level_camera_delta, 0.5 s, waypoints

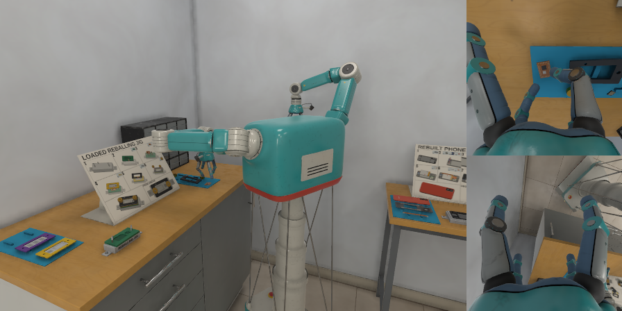R 358 274 1661, 0 100 0, -82 0 -58, 126, tips 0 -73 123, 72 0 123, 0 72 123, -72 0 123. L -145 476 1408, 0 100 -1, -94 -1 -34, 28, tips 0 21 123, 97 0 108, 0 -20 123, -94 0 110. Base. Camera 536, 0 26 97, 100 2 0

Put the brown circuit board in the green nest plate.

R500500500i500500500 L506515513500500500501t500500500i500500500m500500499r498500498 B500500500
